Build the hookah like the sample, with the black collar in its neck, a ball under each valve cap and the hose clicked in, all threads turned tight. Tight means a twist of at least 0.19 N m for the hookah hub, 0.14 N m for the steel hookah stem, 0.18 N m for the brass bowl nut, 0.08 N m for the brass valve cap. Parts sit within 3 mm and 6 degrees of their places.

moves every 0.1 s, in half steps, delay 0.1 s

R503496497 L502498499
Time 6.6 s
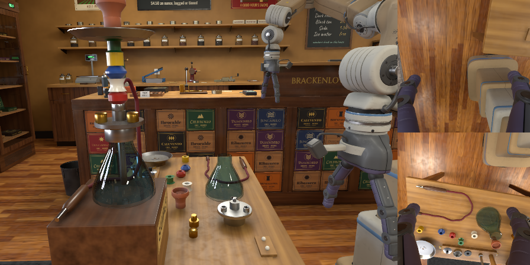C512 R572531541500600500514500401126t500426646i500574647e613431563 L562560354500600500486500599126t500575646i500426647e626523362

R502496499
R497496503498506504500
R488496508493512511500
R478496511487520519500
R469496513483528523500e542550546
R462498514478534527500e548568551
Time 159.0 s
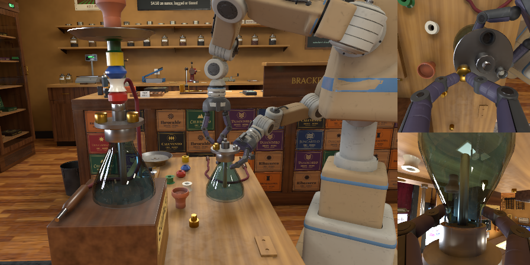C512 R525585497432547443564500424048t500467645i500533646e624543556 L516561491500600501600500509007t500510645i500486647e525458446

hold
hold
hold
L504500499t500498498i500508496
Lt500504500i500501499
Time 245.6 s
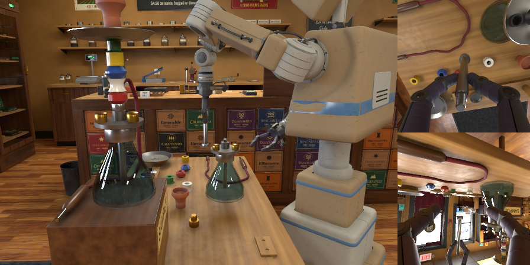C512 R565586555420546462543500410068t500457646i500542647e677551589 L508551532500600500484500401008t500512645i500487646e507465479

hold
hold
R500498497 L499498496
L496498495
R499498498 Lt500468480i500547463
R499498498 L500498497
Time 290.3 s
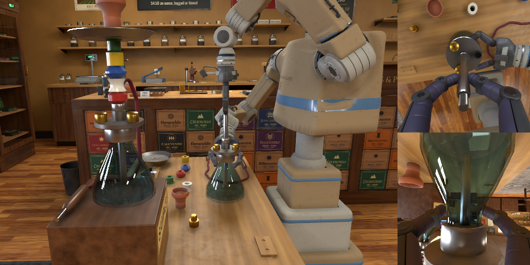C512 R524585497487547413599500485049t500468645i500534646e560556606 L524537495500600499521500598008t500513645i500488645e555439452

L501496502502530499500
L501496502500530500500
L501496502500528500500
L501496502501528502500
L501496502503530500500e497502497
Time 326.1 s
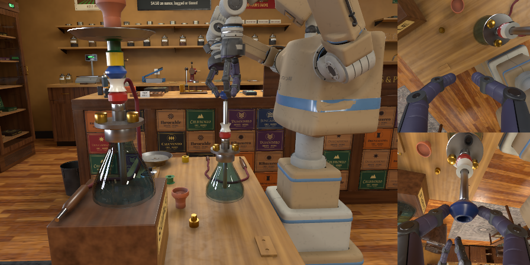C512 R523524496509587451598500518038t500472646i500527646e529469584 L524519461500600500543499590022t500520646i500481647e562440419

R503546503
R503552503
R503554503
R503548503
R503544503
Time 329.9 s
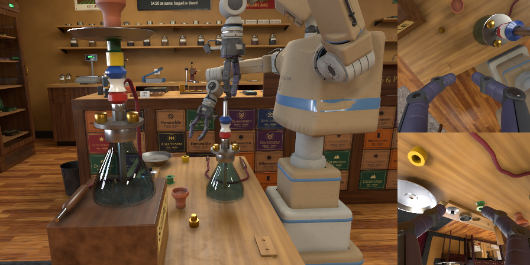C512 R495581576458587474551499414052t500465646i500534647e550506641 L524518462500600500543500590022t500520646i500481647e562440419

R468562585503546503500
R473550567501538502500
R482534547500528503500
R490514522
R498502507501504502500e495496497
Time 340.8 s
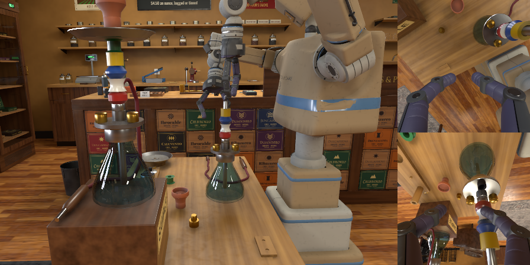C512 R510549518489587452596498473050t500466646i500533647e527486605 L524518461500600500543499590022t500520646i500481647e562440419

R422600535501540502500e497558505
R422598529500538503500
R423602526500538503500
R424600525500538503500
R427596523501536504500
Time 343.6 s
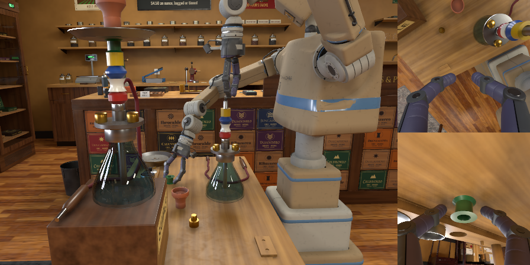C512 R472610528462586467565500424040t500472646i500528647e528523590 L524518461500600500543499590022t500520646i500481647e562440419

Rt500504500i500497500
Rt500505498i500491497
Rt500510496i500483494
Rt500513495i500478492
Ri500480493
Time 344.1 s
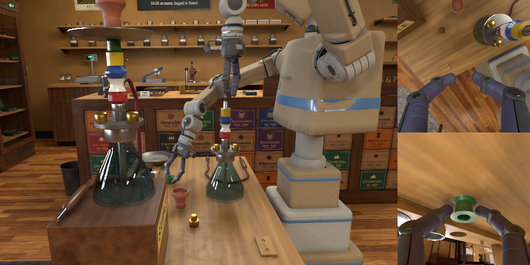C512 R472610528462586467565500424032t500476646i500525647e528523590 L524519461500600500543499590022t500520646i500481647e562440419

Rt500514495i500479493
Rt500510497i500485496
R504482499500498500500t500506498i500490497
R506456498500496500500e489470509
R513424494500488500500e486450520
R528402487500476500500t500508498i500489497e485438526
R537386479500470500500
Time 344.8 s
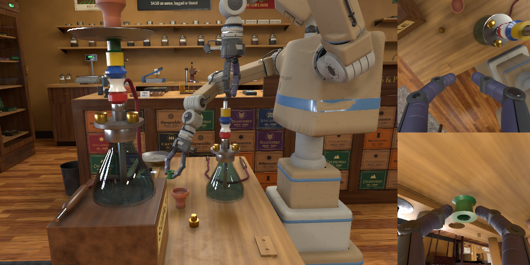C512 R474599527464586465569500428033t500475646i500525647e526514595 L524518461500600500543499590022t500520646i500481647e562440419

R546384474502468499500t500509498i500487497
R551382470500468500500t500511497i500485496
R555382469500468500500t500512497i500483495
R558382466500468497500t500513496i500481494
R560384465500468497500t500514496i500479493
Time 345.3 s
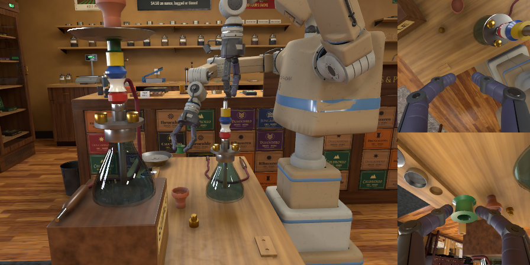C512 R486570520474586457586501450032t500476646i500525647e525496599 L524518461500600500543499590022t500520646i500481647e562440419

R560386465502468499500e502428487
R562386465500468500500e507424484
R564388464500468500500
R565388466500466497500
R567386464500462497500
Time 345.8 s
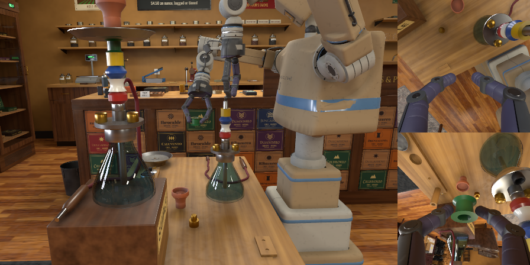C512 R500545512485586452596501472031t500477646i500525647e526481597 L524519461500600500543499590022t500520646i500481647e562440419

R567392464499458498500
R570400459500456500500
R573414451500458500500
R564444451499466498500
R547478463499476498500t500511496i500482494
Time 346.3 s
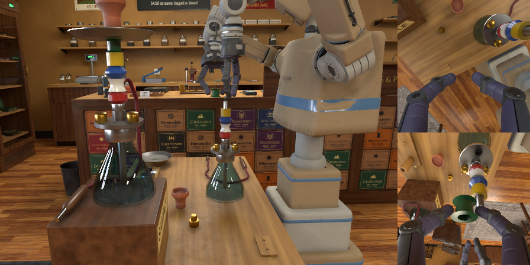C512 R519517500504587450599501510031t500477646i500525647e531464586 L524518461500600500543500590022t500520646i500481647e562440419

R526500481500488500500t500510497i500483495
R513504494t500506498i500490497
R506500500499498498500
hold
hold
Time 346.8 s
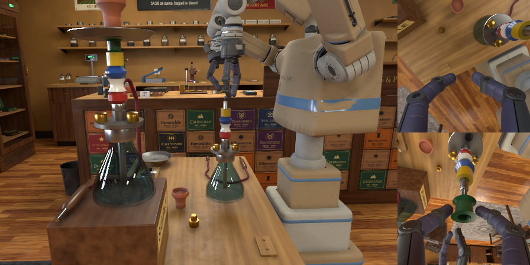C512 R524517496509587451598500518033t500476646i500525647e531464583 L524519461500600500543499590022t500520646i500481647e562440419

R500500503
R500504503
R501506502
R501508502
R501514502
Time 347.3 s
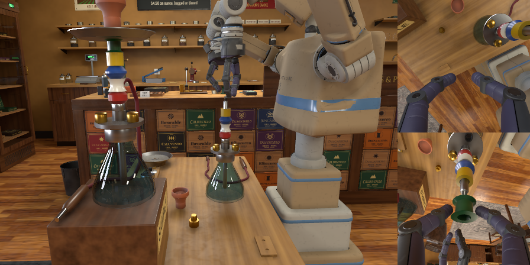C512 R523518496509586450598500519033t500476646i500525647e531465583 L524519461500600500543499590022t500520646i500481647e562440419

R503522503
R504526502
R503526503
R501528502
R501528502
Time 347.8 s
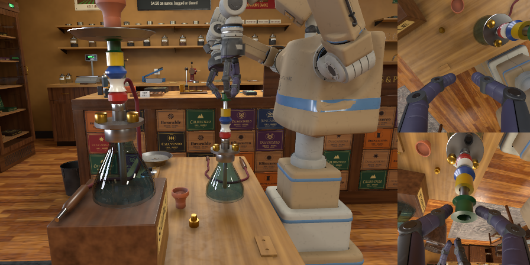C512 R523525496510586450598500519033t500476646i500525647e529469584 L524519461500600500543499590022t500520646i500481647e562440419

R504526502
R503520503
hold
hold
R503498503
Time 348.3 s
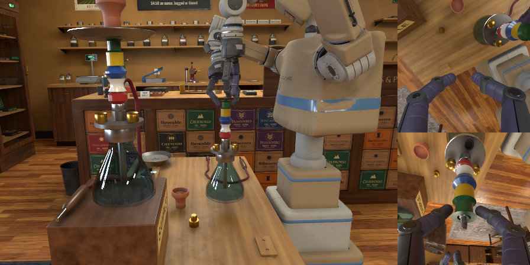C512 R523530496509586450598500519033t500476646i500525647e527472584 L524519461500600500543499590022t500520646i500481647e562440419

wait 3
Rt500504499i500495499
Rt500501500i500499500
Rt500498500i500502500
Rt500496500i500504500
Rt500493500i500506500
hold
Ri500503500
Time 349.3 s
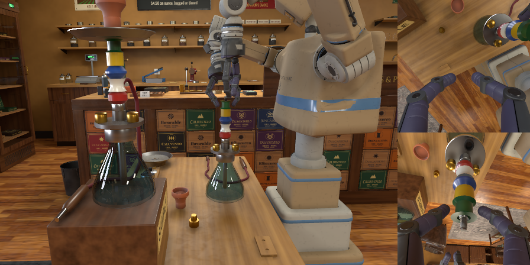C512 R523530496509586450598500519045t500469646i500531647e527472584 L524519461500600500543499590022t500520646i500481647e562440419

Ri500501500
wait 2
R496490527
R491486555500506500500
R483494585495524497500e505514595
R475508600486544493500e513534626
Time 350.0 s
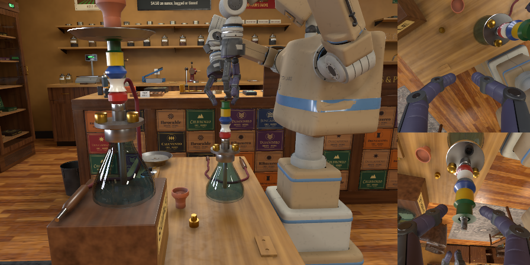C512 R522529503508586450599500515047t500468646i500532647e528473595 L524519461500600501543499590022t500520646i500481647e562440419

R467526607480564488500
R462544603477576485500
R459558600477580483500
R457566597476580481500
R455570596475578480500
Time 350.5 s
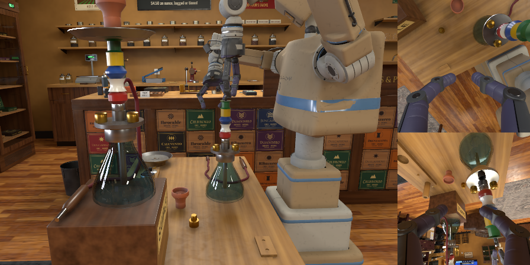C512 R512538527485577438592488463047t500468646i500532647e535487622 L524518462500600501543499590022t500520646i500481647e562440419

R454574594473578478500
R456578593472578476500
R456580593472576476500e571552555
R456580593469576476500e568546542
R454582594466576476500e561542532
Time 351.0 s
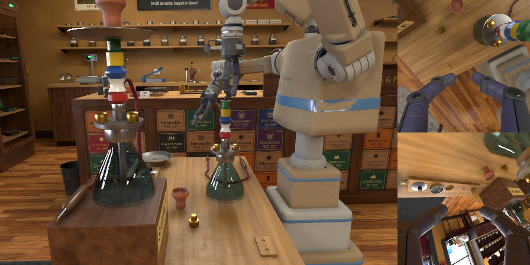C512 R498560554454568443535455418047t500468646i500532647e556507645 L524518462500600500543499590022t500520646i500481647e562440419

R457580592463572479500e554540523
R457582594462572480500e544538515
R460582595456572482500e536538509
R461578593454570486500
R464576594453566491500
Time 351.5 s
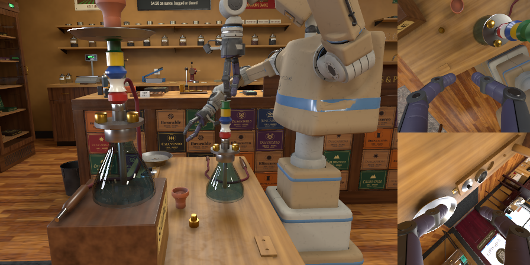C512 R486582579434561457473427437047t500468646i500532647e568517649 L524518462500600500543500590022t500520646i500481647e562440419

R469570587454560495500
R476552565460546500500
R484532543472532501500
R491516521484518500500
R498502504496506501500
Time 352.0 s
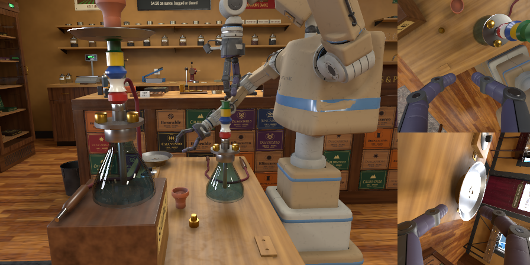C512 R479596598421552469451415481047t500468646i500532647e571525647 L524518462500600500543500590022t500520646i500481647e562440419

R500496497
hold
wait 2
R500496494
R499496493
hold
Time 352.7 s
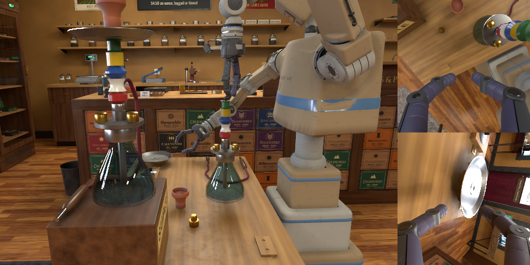C512 R479596598420552470452414482047t500468646i500532647e571525647 L524518462500600500543500590022t500520646i500481647e562440419

hold
R499498496t500502500i500498500
R484512490t500512500i500488500
R466526484t500505499i500494499
R457532484t500504500i500496500
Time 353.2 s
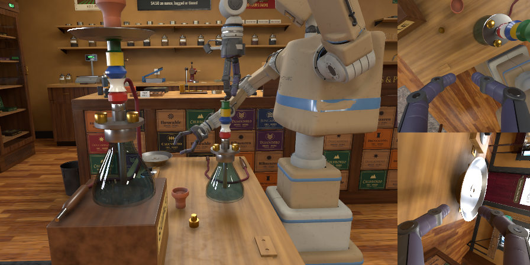C512 R475599596420552469452414482033t500475646i500525647e568528644 L524518462500600500543500590022t500520646i500481647e562440419

R456532482t500502499i500498499
R464524486t500508498i500490497
R478516490t500504500i500496500
R489508493t500503499i500495499
Rt500499501i500501502
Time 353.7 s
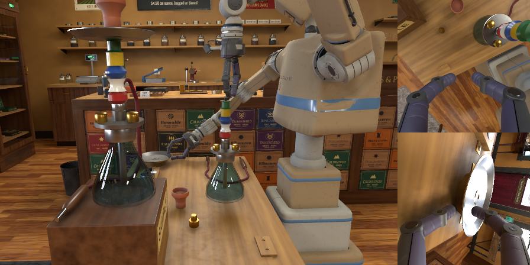C512 R467606593420551469452414482022t500480645i500519645e562534637 L524518462500600500543500590022t500520646i500481647e562440419

Rt500503499i500495499
Rt500498501i500502501
Rt500499501i500501501
Rt500499501i500503501
R503496500
R503496503
hold
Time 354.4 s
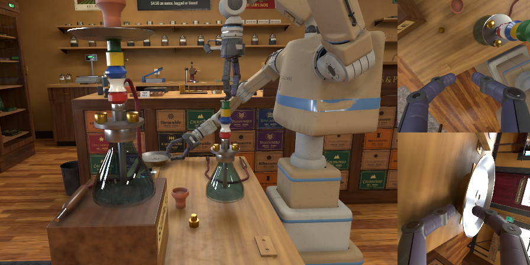C512 R467606593420552470452414482024t500480646i500520647e562534637 L524518462500600500543500590022t500520646i500481647e562440419

R502498499
hold
hold
Rt500505500i500495500
hold
Rt500505500i500495500
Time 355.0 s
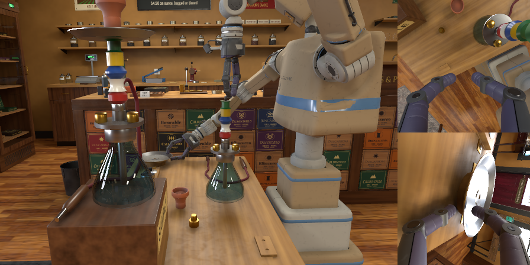C512 R467606593420552470452414482019t500482646i500518647e562534637 L524518462500600500543500590022t500520646i500481647e562440419

Rt500505500i500495500
Rt500505500i500495500
Rt500505500i500495500
Rt500505500i500495500
Rt500505500i500495500
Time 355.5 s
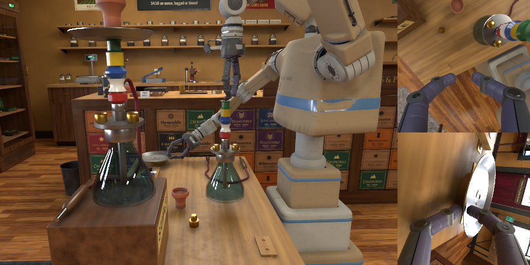C512 R467606593420552470452414482005t500490646i500511647e562534637 L524518462500600500543500590022t500520646i500481647e562440419

Rt500505500i500495500
Rt500501499i500498499
Rt500514493i500479489
Rt500526483i500463473
R502492499498500507500t500534475i500455460
R503484500494500518500i500456462
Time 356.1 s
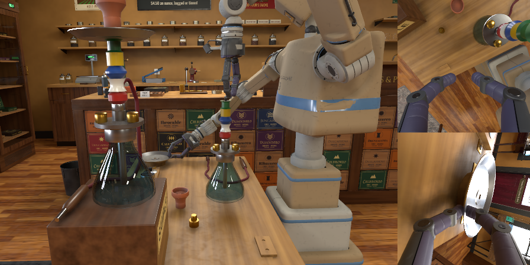C512 R467606593419550469453414482000t500494645i500506645e562535637 L524518462500600500543500590022t500520646i500481647e562440419

R504476499489500528500
R504468499486502536500t500532477e514530486
R503466500486502539500i500455462e512538474
R502466499487500540500e513546466
R503464497485500541500t500530479i500454459e511554454
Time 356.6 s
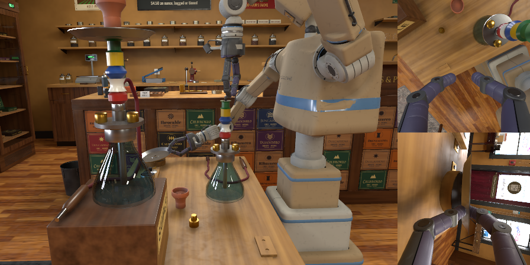C512 R467599594409522466480402493000t500496643i500508647e566543633 L524518462500600500543500590022t500520646i500481647e562440419

R503462497485500544500
R509448492486492539500t500529480i500452457
R519428479490478525500
R522408468493468514500
R527404458498462507500
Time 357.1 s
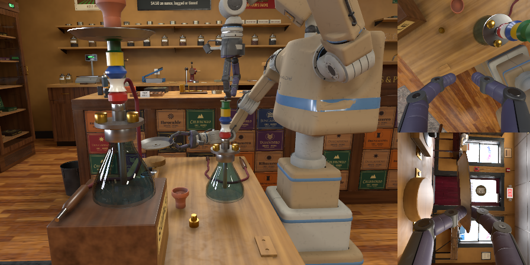C512 R470583590412495453505400503000t500496643i500508647e568545631 L524518462500600500543500590022t500520646i500481647e562440419

R534406450500460503500
R538406446500462500500
R540410442500462500500
R540412439500462503500t500528481i500452456e489440530
R542416438498464501500
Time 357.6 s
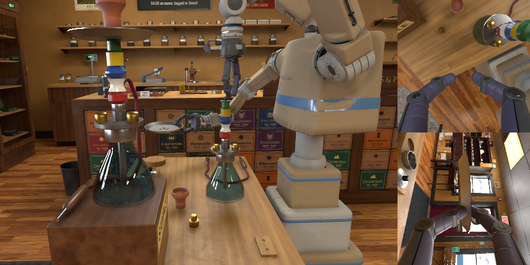C512 R479561576432494427504400504000t500496643i500508647e567528644 L524518462500600500543500590022t500520646i500481647e562440419

R542416435498466501500
R544420434500466500500
R547420431500464500500
R547424431500466500500
R548424430498466501500
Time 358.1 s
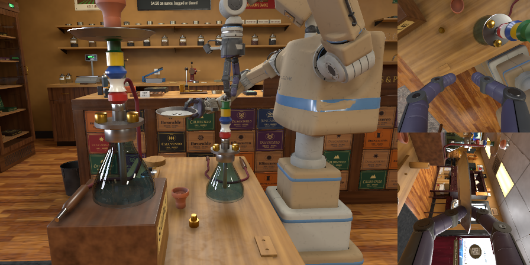C512 R491542559456494410502400505000t500496643i500508647e566517648 L524518462500600500543500590022t500520646i500481647e562440419

R547428429498466501500t500528482i500452455
R548430427498466501500
R552432422500466500500
R553440421500466500500e455482478
R552448419498466501500
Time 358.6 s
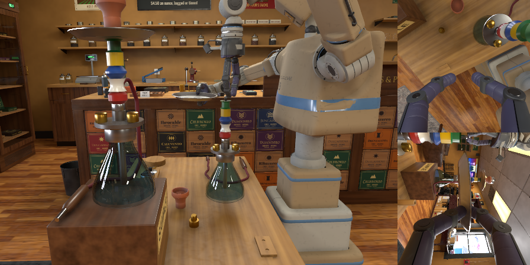C512 R504525540484494401501400506000t500496644i500508647e559512645 L524518462500600500543500590022t500520646i500481647e562440419

R552452416498466501500
R554458415498466501500
R557466412498466501500t500527483i500452454
R549484424500472500500
R534506447500480500500
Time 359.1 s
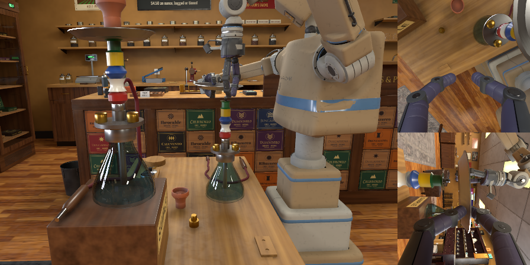C512 R517517518513494401499400506000t500496644i500508647e545512634 L524518462500600500543500590022t500520646i500481647e562440419

R521514469500488500500
R509508489
hold
Ri500451453
hold
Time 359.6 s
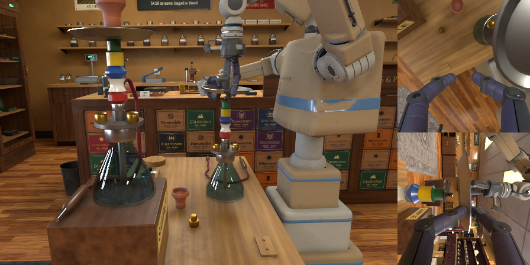C512 R520519515518495402499400505000t500496644i500508647e542513631 L524518462500600500543500590022t500520646i500481647e562440419

R500498500496500498500
R497502500494500492500
R497504500494500490500
R498504501494500492500
R502506499
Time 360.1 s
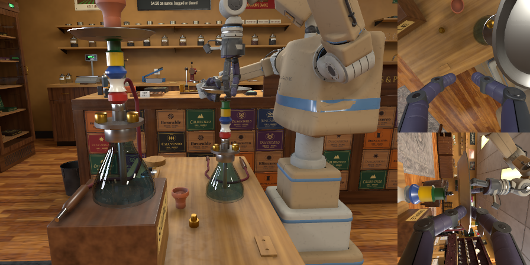C512 R519521515518490402494401509000t500496644i500508647e542516630 L524518462500600500543500590022t500520646i500481647e562440419

R502512499
R502516499499500498500
R503516500t500526484i500451452
R504512499
R504512499
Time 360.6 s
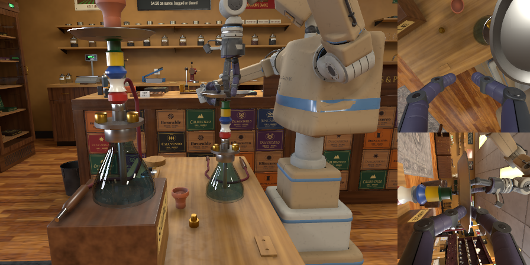C512 R519524515518489402493401509000t500496644i500508647e543518630 L524518462500600500543500590022t500520646i500481647e562440419

R502512499
R502512499
R502508499e496498495
R503504500e497496497
Ri500451451e499498498
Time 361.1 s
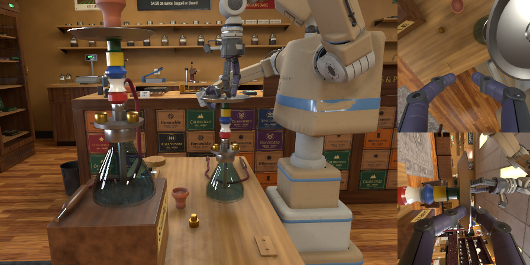C512 R519528515518489402493401509000t500496644i500508647e542518629 L524518462500600500543500590022t500520646i500481647e562440419

hold
hold
R502496499500500500500t500514493i500469480
Rt500501500i500499500
Rt500498500i500502500
Rt500496500i500503500
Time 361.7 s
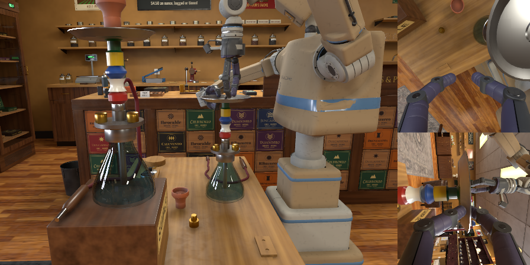C512 R519528515518490402493401509000t500495644i500510648e542518629 L524518462500600500543500590022t500520646i500481647e562440419

Rt500488500i500509498
Rt500482501i500512498
Rt500487502i500510499
Rt500494501i500505500
Rt500500501i500501500
